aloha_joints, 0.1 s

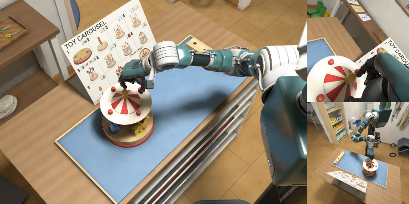R joints -2 42 7 128 25 -89 36, 447 -323 275, 2 -1 -100, 94 -33 3, 27, tips 15 18 124, 15 77 125, 6 43 74, -10 40 66, -21 39 60. Torso joints 891. Base. Camera 392 365 1193, -1 -56 -83, -100 2 1
[-0.032, 0.738, 0.118, 2.235, 0.438, -1.562, 0.630, 0.29, 0.015, 0.018, 0.124, 0.015, 0.077, 0.125, 0.006, 0.043, 0.074, -0.010, 0.040, 0.066, -0.021, 0.039, 0.060, 0.891, 0.000, 0.000, 0.000]

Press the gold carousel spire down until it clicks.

[-0.008, 0.742, 0.106, 2.229, 0.452, -1.590, 0.632, 0.29, 0.015, 0.018, 0.124, 0.015, 0.076, 0.125, 0.006, 0.043, 0.074, -0.010, 0.040, 0.066, -0.021, 0.039, 0.060, 0.890, 0.000, 0.000, 0.000]
